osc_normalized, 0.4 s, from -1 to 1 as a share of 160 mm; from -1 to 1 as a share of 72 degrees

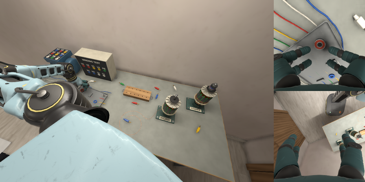R 272 -386 590, 0 0 -100, 0 100 0, 112, tips 19 -66 131, 19 66 131, -19 66 131, -19 -66 131. L 158 661 27, 0 -1 -100, 96 -27 0, 37, tips 19 27 111, 19 -27 111, -19 -27 111, -19 27 111. Base. Head 42 54. Camera 105 51 644, 44 39 -81, 67 -74 0

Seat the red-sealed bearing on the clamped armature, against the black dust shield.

[0.000, 0.000, 0.000, 0.000, 0.000, 0.000, -1.00, 0.000, 0.000, 0.000, 0.000, 0.000, 0.000, 0.000, 0.000, 0.000, 0.000, 0.000, 0.000, 0.001, -0.004, -0.003, 0.000, 0.000, 0.000, 0.34, 0.000, 0.000, 0.000, 0.000, 0.000, 0.000, 0.000, 0.000, 0.000, 0.000, 0.000, 0.000, 0.000, 0.000, 0.000, 0.000, 0.000]
